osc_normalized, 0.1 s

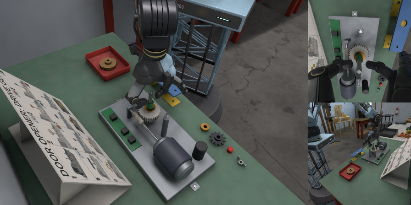R 717 82 128, 0 1 -100, -90 43 0, 32, tips 0 -29 158, 30 114 166, 0 26 160, -30 113 166. Camera 1167 286 676, -61 -26 -75, -46 89 7

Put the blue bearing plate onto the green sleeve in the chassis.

[-0.003, 0.000, 0.096, 0.000, 0.000, 0.000, 0.58, 0.000, 0.000, 0.000, 0.000, 0.016, -0.013, 0.000, 0.000, 0.000, 0.000, 0.007, -0.005]
